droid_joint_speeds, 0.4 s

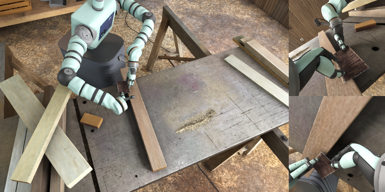R joints 62 93 -64 84 -74 105 -154, 438 -370 38, -47 87 -15, 9 -12 -99, 0, tips 12 32 105, 18 40 105, 3 40 105. L joints 110 5 -81 73 87 -51 69, 437 -294 47, -27 -22 -94, -64 77 1, 15, tips 13 -20 104, 13 -59 106, 5 -36 62. Torso joints 112. Camera 828 -969 1002, -22 54 -81, 92 39 0

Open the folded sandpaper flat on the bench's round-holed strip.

[0.04, 0.00, -0.01, -0.03, -0.06, 0.06, 0.04, 0.03, -0.001, -0.129, 0.002, 0.002, 0.126, 0.006, -0.001, 0.123, 0.005, 0.00, 0.00, 0.00, -0.01, 0.00, 0.00, -0.01, 0.82, -0.001, -0.004, -0.002, 0.001, 0.004, -0.002, 0.000, 0.000, 0.000, 0.000]
